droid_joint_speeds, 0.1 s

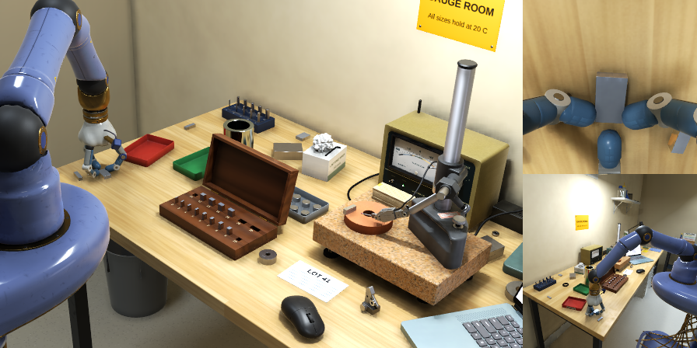R joints -43 66 0 73 1 40 -103, 472 382 1, 0 0 -100, -83 56 0, 18, tips 0 -20 132, 14 10 132, -12 6 130. Torso joints 573. Base. Camera -467 -1067 942, 64 60 -48, 70 -71 3

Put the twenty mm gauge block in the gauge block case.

[0.00, -0.05, 0.00, 0.02, -0.01, 0.03, 0.00, 0.99, 0.000, 0.000, 0.000, 0.000, 0.000, 0.000, 0.000, 0.000, 0.000, 0.000, 0.000, 0.000, 0.00]
